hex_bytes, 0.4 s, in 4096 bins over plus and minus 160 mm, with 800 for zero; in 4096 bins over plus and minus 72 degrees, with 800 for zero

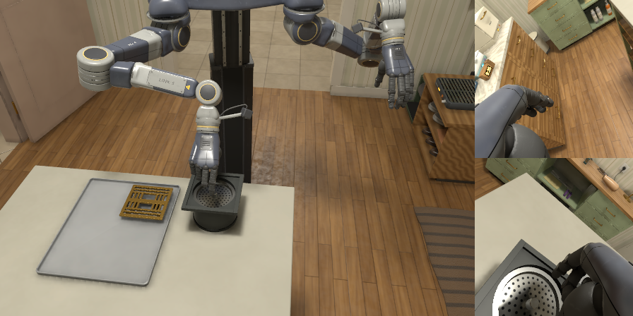R -73 764 805, 0 100 -1, -9 -1 -100, 41, tips 15 11 126, 16 85 128, 5 48 98, -10 40 66, -22 39 59. L 426 625 1023, 0 100 0, -13 0 99, 96, tips 15 12 123, 21 -106 124, 4 -106 125, -13 -107 122, -28 -104 102. Base. Camera 904, -1 65 76, 100 1 0

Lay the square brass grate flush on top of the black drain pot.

8008008008008008000007F979D7F28458727EE8179D9862800800800800800800800800800800800800000800800800800800800800800800800800800800800800800800800
